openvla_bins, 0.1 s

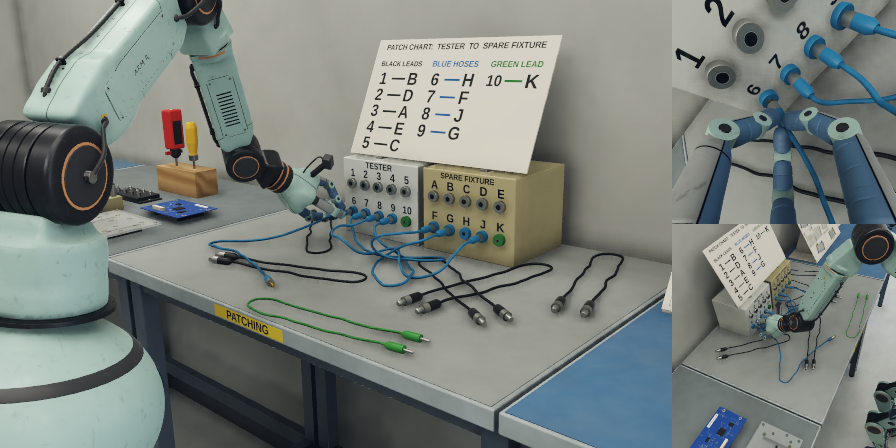R 3 -25 1479, 70 40 59, -23 91 -34, 5, tips 0 -13 148, 9 3 143, -9 3 144. Base. Camera 415, -4 -96 -26

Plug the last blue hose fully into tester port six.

130 127 130 128 128 128 9 128 128 128 128 128 128 128 128 128 128 128 128
